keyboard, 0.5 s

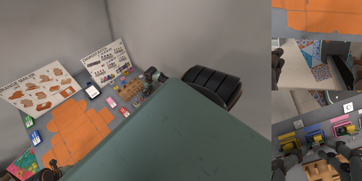R 100 751 431, -1 100 -3, -88 -2 -48, 26, tips 0 -25 146, 12 26 147, -12 9 146. L -333 676 -110, 0 100 0, 72 0 69, 126, tips 0 75 145, 12 -74 147, -12 -74 147. Base. Camera 816, 0 86 50, 100 0 0

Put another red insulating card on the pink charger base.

R> a23 r31 w8 z22 thumb 0 -6 0 index 0 3 0 middle 0 20 0
